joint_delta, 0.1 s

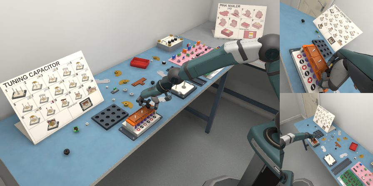R joints 37 26 102 16 0, 549 -348 83, 0 0 -100, 80 -60 0, 14, tips 17 27 106, 17 67 108, 6 44 74. Torso joints 564. Base. Camera 858 413 797, -26 -75 -60, -95 31 3

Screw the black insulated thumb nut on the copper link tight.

R518490515495497499t500501500i500500500m500500500 B500500501
